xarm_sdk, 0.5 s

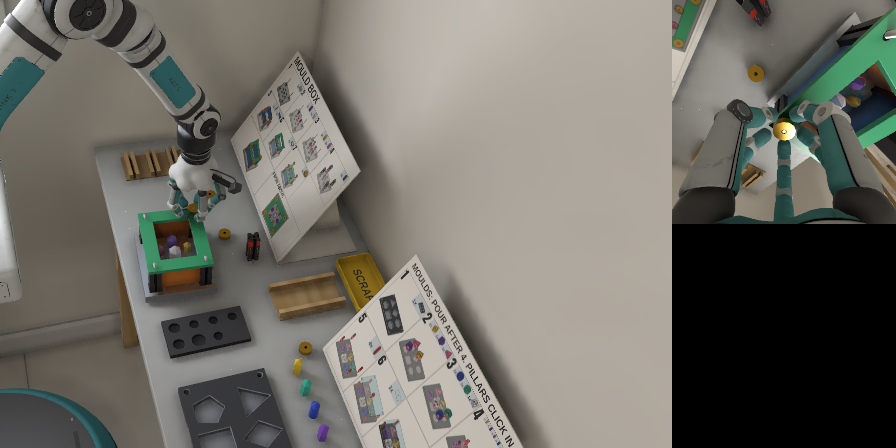R 525 183 104, 0 0 -100, -97 25 0, 34, tips 0 -25 146, 24 -8 147, 15 20 147, -14 20 146, -24 -7 146. Base. Camera 204 -952 1335, 36 60 -72, 92 -36 15
arm.set_servo_cartesian([525.0, 182.9, 103.8, 179.9, -0.2, -104.6])
arm.set_gripper_position(182)
arm.move_thumb(0.0, -25.0, 146.1)
arm.move_index(23.7, -8.2, 146.7)
arm.move_middle(15.0, 20.1, 146.7)
arm.move_ring(-14.5, 20.3, 146.3)
arm.move_little(-23.6, -7.4, 146.1)
base.move(0.0, 0.0, 0.0)

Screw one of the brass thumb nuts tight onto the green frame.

arm.set_servo_cartesian([525.6, 182.8, 104.5, 179.9, -0.2, -105.5])
arm.set_gripper_position(127)
arm.move_thumb(0.0, -19.9, 146.8)
arm.move_index(17.1, -5.2, 146.8)
arm.move_middle(10.7, 14.2, 146.9)
arm.move_ring(-11.3, 15.3, 146.8)
arm.move_little(-18.3, -6.2, 146.8)
base.move(-0.2, -0.2, 0.0)
